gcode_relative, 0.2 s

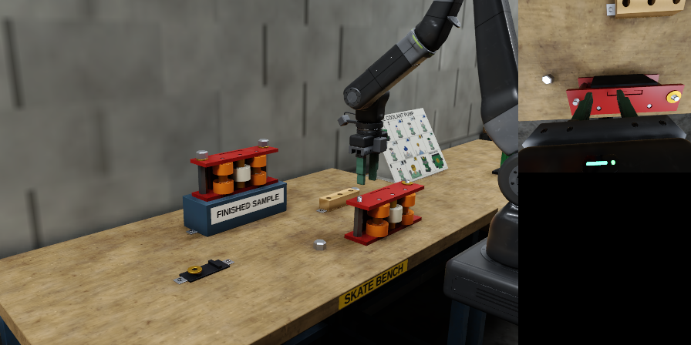R 467 -6 148, 0 -1 -100, 5 -100 1, 44. Base. Camera -263 1031 504, 72 -64 -26, -67 -74 -1

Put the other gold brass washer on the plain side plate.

G91 G1 X8.8 Y46.5 Z-2.0 A0.4 B0.1 C-0.5 S44.0
